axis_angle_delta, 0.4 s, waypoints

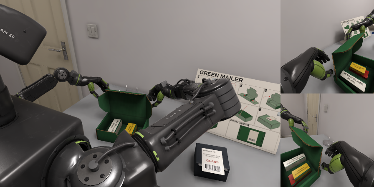R 606 -63 984, -14 53 -84, 74 62 27, 32, tips 15 25 124, 21 71 125, 4 72 125, -12 72 122, -27 74 109. L 557 177 987, 7 -53 -84, -92 29 -26, 32, tips 15 -24 124, 21 -70 125, 4 -72 125, -12 -72 122, -28 -74 110. Base. Camera -121 -380 1488, 77 40 -50, 45 -89 -1

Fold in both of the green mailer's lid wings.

right position: -2.4 2.1 -0.4; rotation: 0.39 -0.92 -0.01 1.1; gripper: 3.5; thumb: 0.0 -0.3 0.0; index: -0.1 0.0 0.0; middle: 0.0 0.0 0.0; ring: 0.0 0.0 0.0; little: 0.0 0.0 0.0
left position: -1.4 -2.8 -0.3; rotation: 0.05 -1.00 0.05 1.1; thumb: 0.0 0.1 0.0; index: 0.0 -0.1 0.0; middle: 0.0 0.1 0.0; ring: 0.0 0.0 0.0; little: 0.0 0.0 0.0
base: 0.0 0.0 0.0
